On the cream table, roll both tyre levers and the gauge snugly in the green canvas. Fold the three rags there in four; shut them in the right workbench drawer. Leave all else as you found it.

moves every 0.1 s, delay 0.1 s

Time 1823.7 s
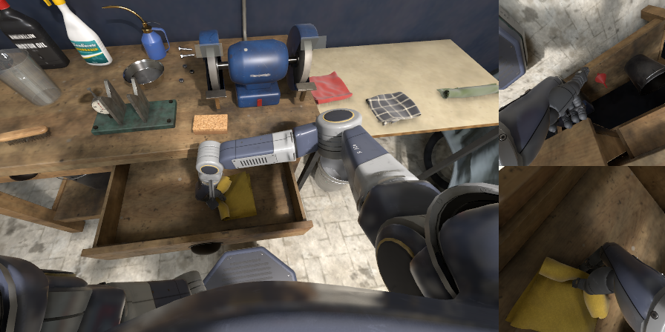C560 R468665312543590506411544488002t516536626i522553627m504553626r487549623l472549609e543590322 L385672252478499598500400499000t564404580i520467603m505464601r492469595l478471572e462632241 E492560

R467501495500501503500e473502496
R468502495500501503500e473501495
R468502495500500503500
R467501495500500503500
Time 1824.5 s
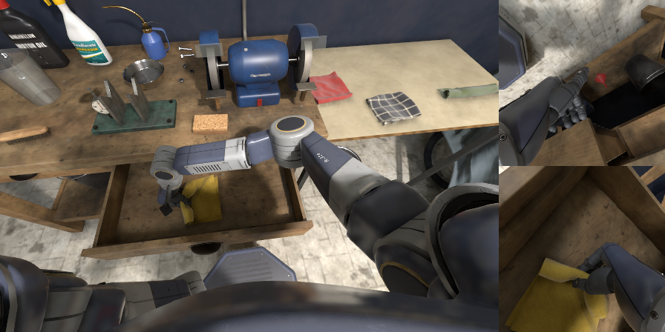C560 R438666309538593505408538489002t516536626i522553627m504553627r487549623l472549609e518591315 L385672252478499598500400499000t564404580i520467603m505464601r492469595l478471572e463632241 E492560

R468502496500500503500e471496486
R467501495500500503500m501491495e471498483
R467502495499500503500e472500479
R468502495500500504500e471499478
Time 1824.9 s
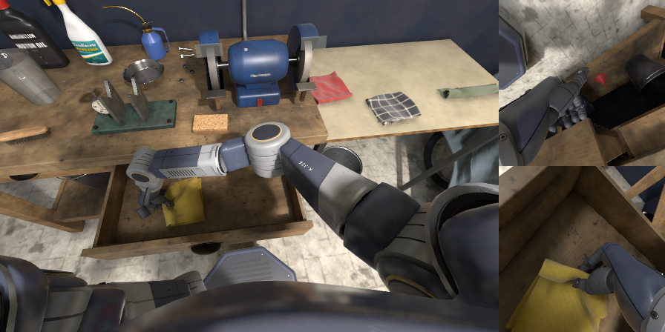C560 R424666307535594504407535489002t516536626i522553627m504554627r487549623l472549609e504589308 L385672252478499598500400499000t564404580i520467603m505464601r492469595l478471572e463632241 E492560

R468502496e470496474
R469502496500500503500e467495469
R470502496499500503500e467494462
R481502497e477495470
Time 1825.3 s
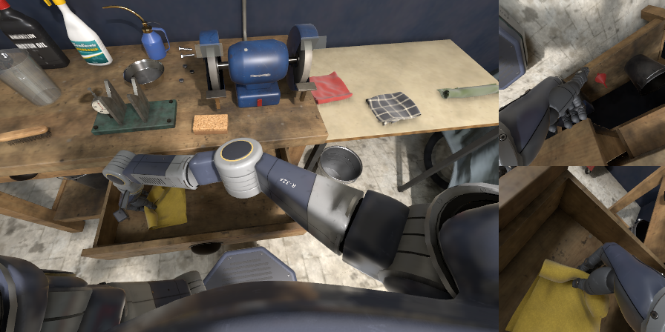C560 R410666305532595503406533489002t516536626i522553627m505554627r487549623l472549609e490586294 L385673252478499598500400499000t564404580i520467603m505464601r492469595l478471572e463632242 E492560

R493502499501500502500e492500488
Re501503500
hold
hold
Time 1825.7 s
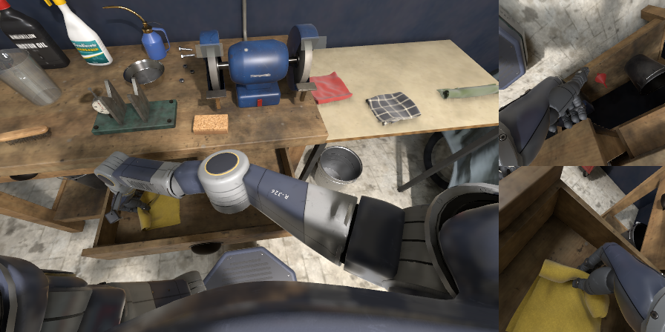C560 R408666305531595504406531489002t516536626i522553627m505554627r487549623l472549609e487586291 L385672252478499598500400499000t564404580i520467603m505464601r492469595l478471572e463632242 E492560

hold
R502503502500501504500t501528489i497485494m500493496r501500499l500502501
R504503501499501507500t500513495i498498498m499503498r500508500l497509502
R504503501498500508500t499492498i500516500m499512499r499519501l499523501
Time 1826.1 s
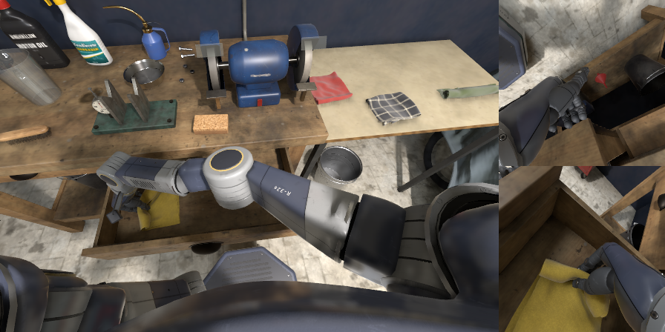C560 R408666305525597503404525490004t515538625i520557627m504557626r487553623l471554610e492588296 L385673252478499598500400499000t564404580i520467603m505464601r492469595l478471572e463632242 E492560

R502503501499500508500t500480499i501520499m500516499r500528501l500525500
R500501500499500508500t500477499i500518499m500520499r501521499l502518499
R499500499499500508500t500484499i500520498m501511499r501510498l501508499
R500501500499500508500t500495499i500516498m500510499l501505499
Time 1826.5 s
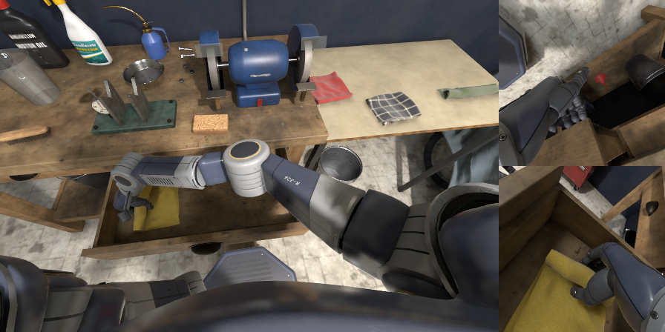C560 R407666305514599501402514489044t515517624i521576624m504576625r487577622l471576610e499591301 L385673252478499598500400499000t564404580i520467603m505464601r492469595l478471572e463632241 E492560

R500501500499500508500i500512499
R500500500499500507500m500501501
R500498500499500507500i500498501
R499498500500500508500i500494502m500498501e511504506
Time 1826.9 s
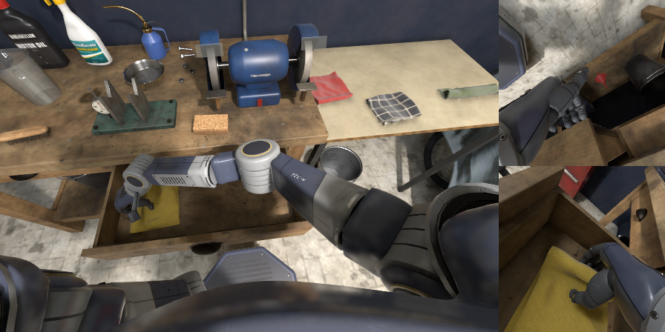C560 R406666305504600500401504489049t515517624i521584624m504578625r487576622l472579609e504595304 L385672251478499598500400499000t564404580i520467603m505464601r492469595l478471572e463632241 E492560

R499498499500500508500i500493501m500498500
R499498499499500507500t500502501i500499501m500499500r500498500l500497500
R499498499499500507500t500509499i500498499m500497499r500497500l500496500
R500498499499500508500t501516498i500495500m500495499
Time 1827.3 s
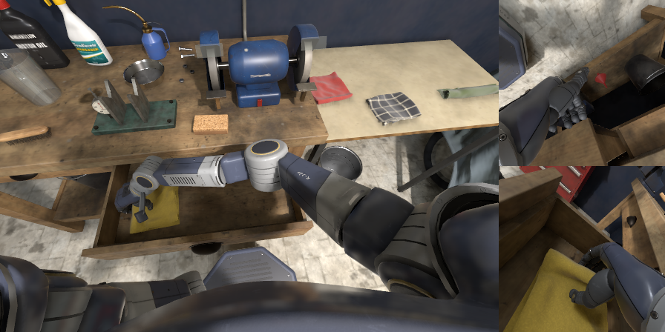C560 R405666305493600499401493489044t515519624i521579625m504576625r487575622l472577609e508597305 L385673251478499598500400499000t564404580i520467603m505464601r492469595l478471572e463632241 E492560

R500498499499500507500r500497500l500498500
R501499500499500504500t500506499m500497500r500497500l500497500
Rt499488502i500502500m500504501r500504500l500504500
Rt499486502
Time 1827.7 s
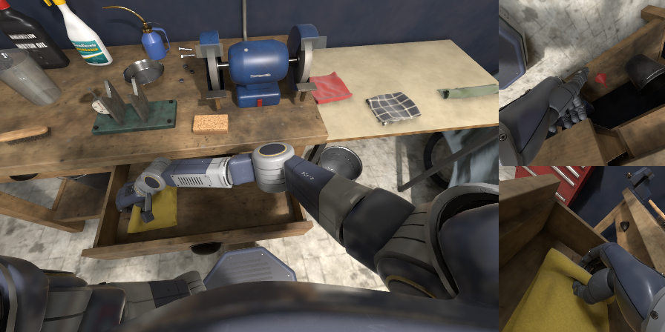C560 R404666305486599498402486489034t515525624i521575625m504574625r487574622l472576609e511600306 L385673251478499598500400499000t564404580i520467603m505464601r492469595l478471572e463632241 E492560

hold
R501499499t500494500r500501500
hold
Rt500496500
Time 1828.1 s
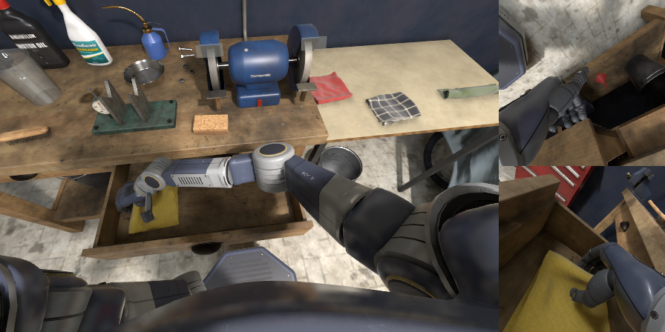C560 R404666304486599498402486489044t515517624i521576625m504576626r487577622l472579609e511600306 L385673251478499598500400499000t564404580i520467603m505464601r492469595l478471572e463632241 E492560

hold
hold
Rt500498501
hold
R502500500
Rt501499500
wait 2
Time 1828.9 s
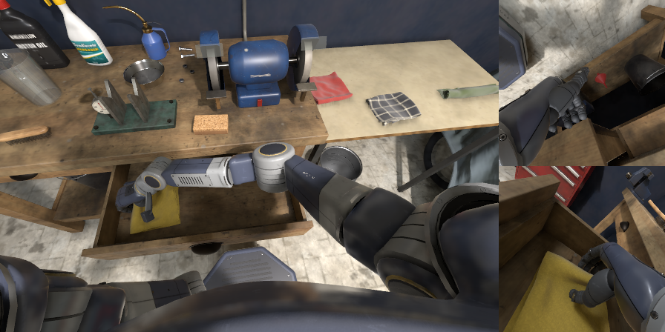C560 R404666305487599498402486489044t515517624i521576625m504576626r487577622l472579609e511600306 L385673252478499598500400499000t564404580i520467603m505464601r492469595l478471572e463632241 E492560

R500495499500500502500t500489500i500508500m500508500r500508500l500508500
R498489499500500503500t500478499i500517500m500517500r500516500l500515498
R497486499500500503500t500477499i500519500m500519500r500518500l500516496
R497484498t500488500r500514500
R500478499500500501500t500497500l500505498
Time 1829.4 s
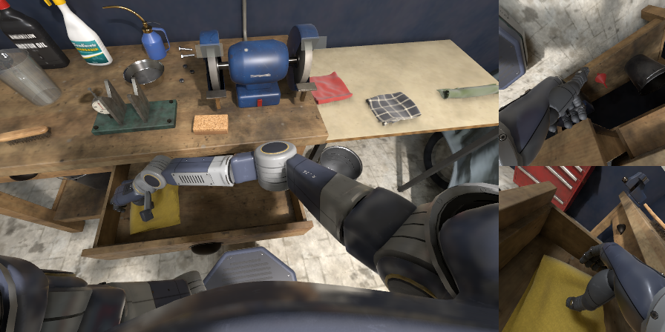C560 R403661304483599498402483489083t515496624i521594625m504594626r487593622l472595607e512599307 L385673251478499598500400499000t564404580i520467603m505464601r492469595l478471572e463632241 E492560

R504470500e507487514
R506466500e508485515
R506466500t500501500m500501500e507486512
R505466500e506485511
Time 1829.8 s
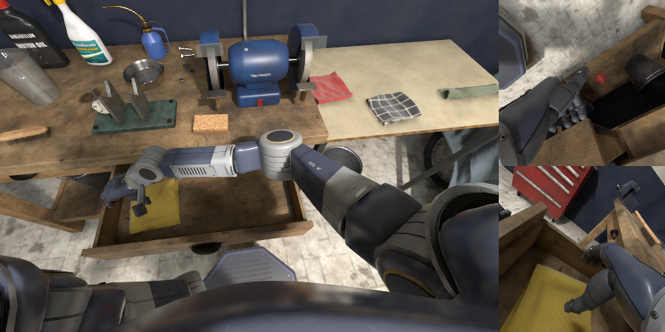C560 R404648305482598498402482489086t515496624i521597625m504597626r487598622l472598606e516593313 L385672251478499598500400499000t564404580i520467603m505464601r492469595l478471572e463632241 E492560

R507468500
R519477501500502500500
R531485502500504499500
R537489503500505499500
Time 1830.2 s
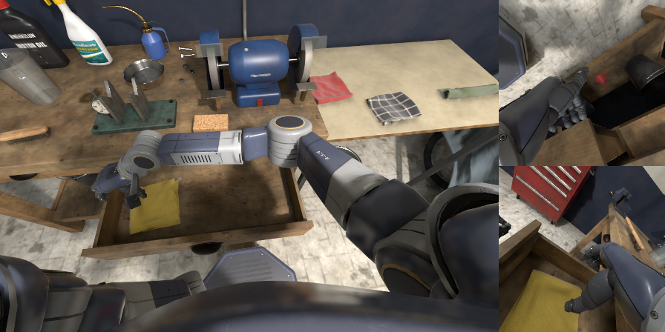C560 R412636305483599499402483492086t515497624i521597625m504597626r487598622l472598606e524589318 L385672251478499598500400499000t564404580i520467603m505464601r492469595l478471572e463632241 E492560

R537490503500505499500e533499510
R537491503500506498500e532497509
R537490503500506498500
R537490503500505498500
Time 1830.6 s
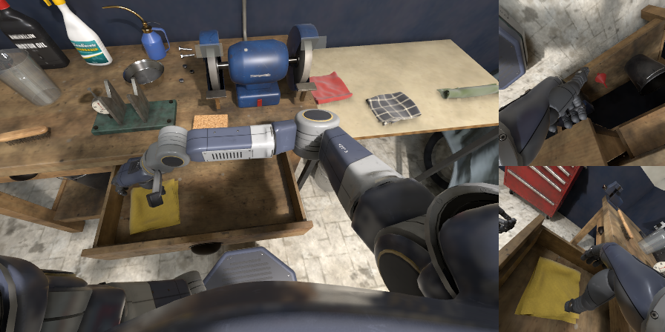C560 R428632307484599500401484501086t515497624i521597625m504597626r487598622l472598606e538589322 L385673251478499598500400499000t564404580i520467603m505464601r492469595l478471572e463632241 E492560

R537490503500505498500
R537490503500505498500
R537490503499505499500e533498500
R537490503500505499500e533496499
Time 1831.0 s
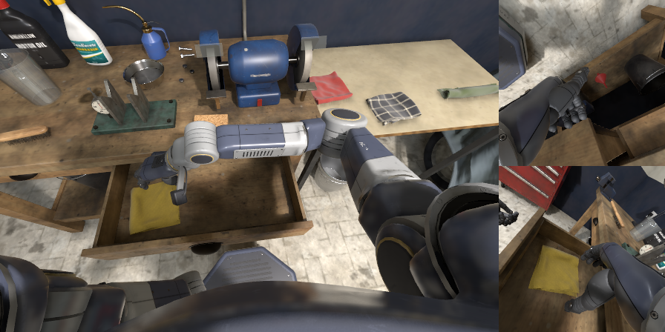C560 R444627309486599501401486509086t515497624i521597625m504597626r487598622l472598606e553590322 L385672251478499598500400499000t564404580i520467603m505464601r492469595l478471572e462632241 E492560

R537490503500505498500e532497497
R536490503500505498500e531497495
R536490503500505498500e532496493
R536490503499505498500e533495492
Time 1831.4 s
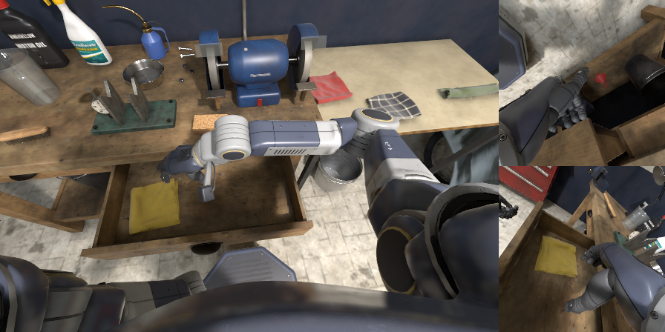C560 R458623310488599503402487515086t515497624i521597625m504597626r487598622l472598606e568589319 L385672251478499598500400499000t564404580i520467603m505464601r492469595l478471572e462632241 E492560

R536491503499506498500e533496490
R536493505500507499500e533499486
R535495507500509499500e533499484
R534497508500510499500e531499482
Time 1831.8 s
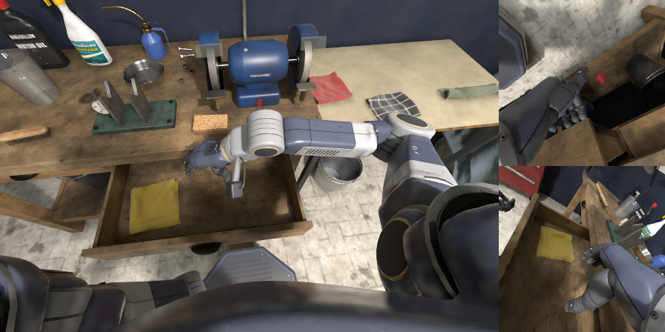C560 R474620312489599503404489525086t515497624i521597625m504597626r487598622l472598606e582588313 L385672251478499598500400499000t564404580i520467603m505464601r492469595l478471572e462632241 E492560

R534497509500510499500e531499480
R535497508499510499500e530500477
R535497508499510499500e529498476
R534497508500510499500e528496475
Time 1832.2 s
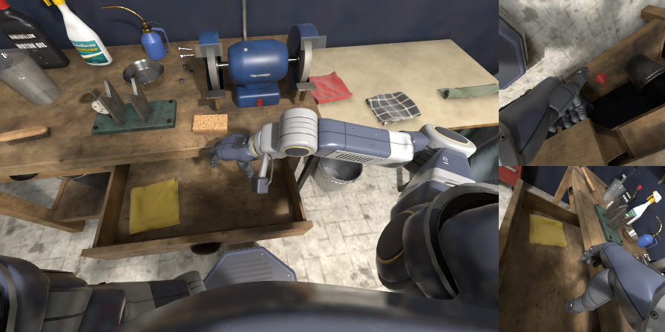C560 R489619316490599504409490540086t515497624i521597625m504597626r487598622l472598606e596588303 L385672251478499598500400499000t564404580i520467603m505464601r492469595l478471572e462632241 E492560

R534497508500510499500
R534497508499510499500
R534497508499509499500
R534497508500509499500
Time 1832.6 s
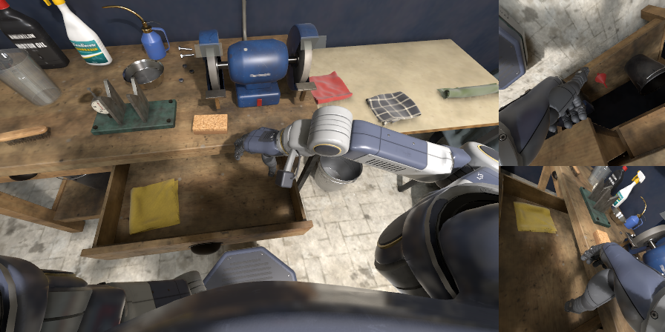C560 R506617320492600504417491555086t515497624i521597625m504597626r487598622l472598606e607587289 L384672252478499598500400499000t564404580i520467603m505464601r492469595l478471572e462632241 E492560

R534496508500510499500
R534496508500510499500e517493468
R534497508500510499500
R534497508500510499500
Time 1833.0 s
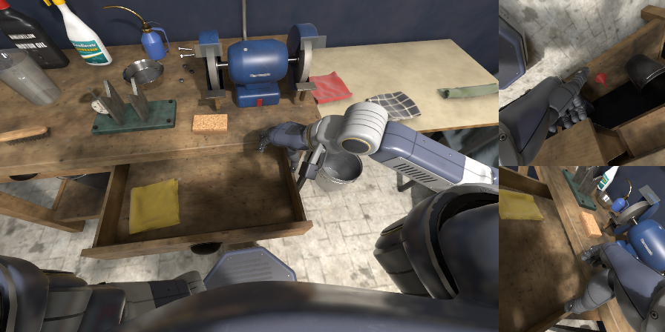C560 R519616324494600506425492566086t515497624i521597625m504597626r487598622l472598606e614585275 L384672252478499598500400499000t564404580i520467603m505464601r492469595l478471572e462632241 E492560

R533497509500510499500
R530499513499510499500
R526500519500510500500
R524500521501510500500e502498491
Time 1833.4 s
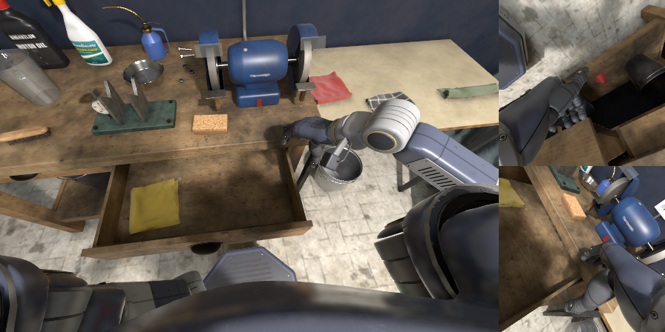C560 R533616329495600506436493576086t515497624i521597625m504597626r487598622l472598606e616584265 L384672252478499598500400499000t564404580i520467603m505464601r492469595l478471572e462632242 E492560

R524501521501511500500e501497494
R524501521500511500500
R524500521500510500500
R524500521501510500500
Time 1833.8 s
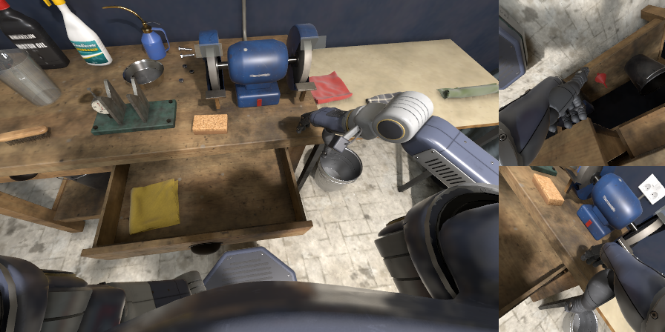C560 R544616339496600507449492586086t515497624i521597625m504597626r487598622l472598606e617584263 L384672252478499598500400499000t564404580i520467603m505464601r492469595l478471572e462632242 E492560

R524501521501511500500
R524501520501511500500
R521500518501510500500
R513500511e501497501
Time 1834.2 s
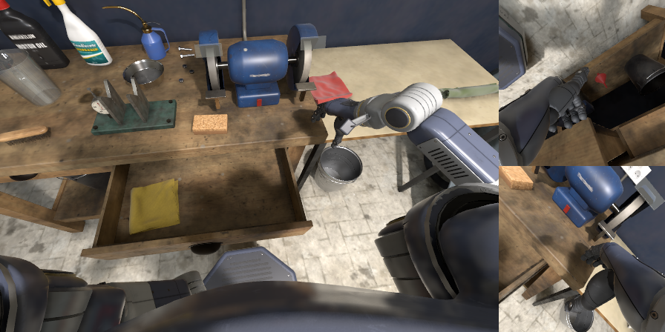C560 R555617348496600508463491593086t515497624i521597625m504597626r487598622l472598606e617585262 L384672252478499598500400499000t564404580i520467603m505464601r492469595l478471572e462632241 E492560

hold
R500499499
hold
R500499499500501500500
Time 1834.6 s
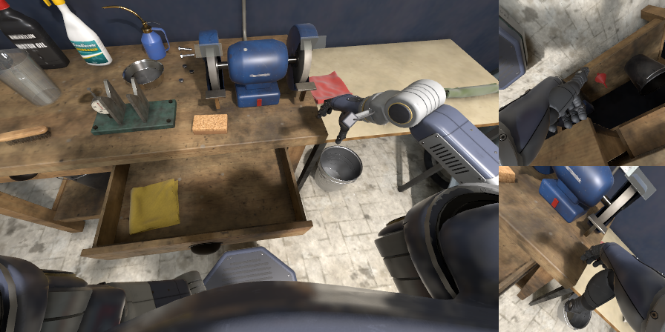C560 R557617350497600509466491594086t515497624i521597625m504597626r487598622l472598606e617584262 L384672252478499598500400499000t564404580i520467603m505464601r492469595l478471572e462632241 E492560

hold
B500496500
B500486500
B501472500
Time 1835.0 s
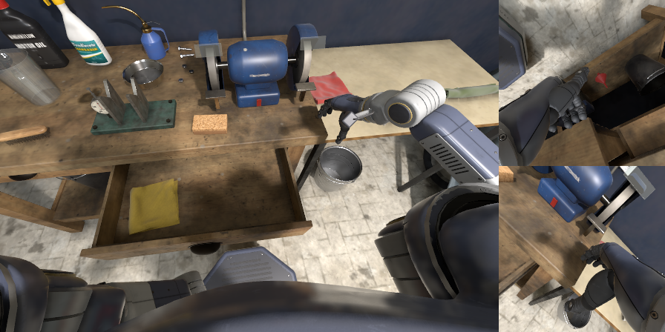C560 R558616350497600509467491594086t515497624i521597625m504597626r487598622l472598606e619584263 L385673252478500598500400499000t564404580i520467603m505464601r492469595l478471572e464632242 E492560

B502459500
B502449499
B502445499
B502446500
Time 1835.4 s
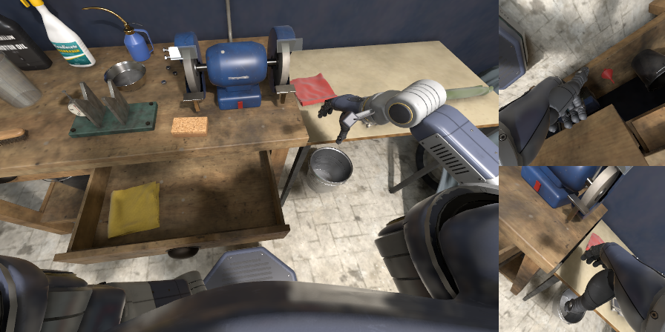C560 R558617350497600508467491594086t515497624i521597625m504597626r487598622l472598606e617584262 L384672252478499598500400499000t564404580i520467603m505464601r492469595l478471572e462632241 E492560

B502451500
R496498499 B501460500
B501473500
B500487500
